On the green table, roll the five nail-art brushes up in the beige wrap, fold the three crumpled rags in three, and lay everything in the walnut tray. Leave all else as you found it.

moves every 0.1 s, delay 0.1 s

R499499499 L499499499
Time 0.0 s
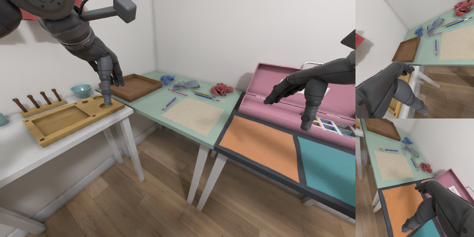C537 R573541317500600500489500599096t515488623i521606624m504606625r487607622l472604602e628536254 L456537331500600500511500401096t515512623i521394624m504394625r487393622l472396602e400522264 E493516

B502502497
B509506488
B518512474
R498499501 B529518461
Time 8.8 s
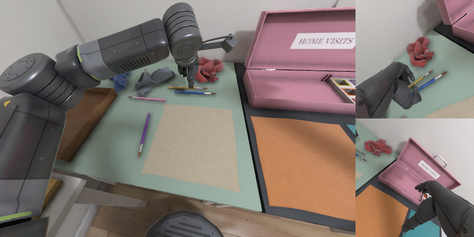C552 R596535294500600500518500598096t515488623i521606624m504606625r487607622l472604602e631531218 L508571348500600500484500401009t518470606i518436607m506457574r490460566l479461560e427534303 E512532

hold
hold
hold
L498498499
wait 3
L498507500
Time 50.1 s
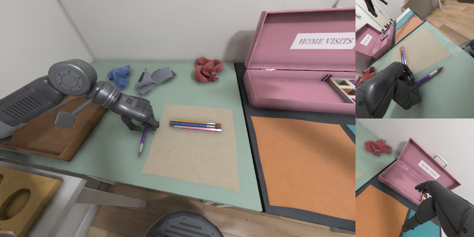C552 R597535294500600500518500598096t515488623i521606624m504606625r487607622l472604602e631531218 L466583304500600499400500505010t518471606i518436608m506457574r490460566l479461559e376552272 E512532

hold
hold
hold
Lt500495500i500505500
hold
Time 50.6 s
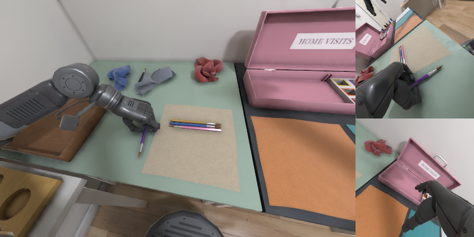C552 R597535295500600500518500598096t515488623i521606624m504606625r487607622l472604602e631531218 L467585304500600499400500505009t518471606i518436608m506457574r490460566l479461559e376552272 E512532

hold
Lt500498500i501505500
hold
Lt500498500i501504500
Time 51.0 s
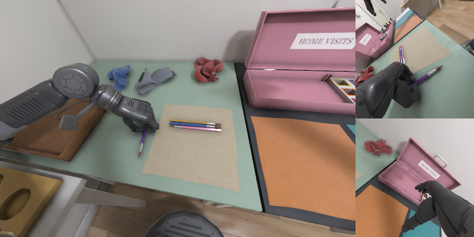C552 R597535295500600500518500598096t515488623i521606624m504606625r487607622l472604602e631531218 L466585304500600499400500505002t518466606i518441607m506457574r490460566l479461559e376552272 E512532

Lt500502500i499500500
Lt500498498i500503498m500500499r500500499l500500499
Lm500500498r500500498l500499498
Lt500496498r500500497
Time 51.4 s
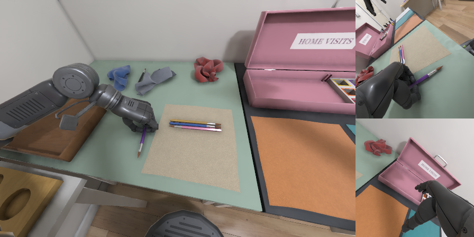C552 R597535295500600500518500598096t515488623i521606624m504606625r487607622l472604602e631531218 L466585304500600499400500505000t518466606i519444607m506457573r490460566l479461559e376552272 E512532

Lm500500498
Ll500500499
Li500503499r500499499
hold
L500496500m500500499
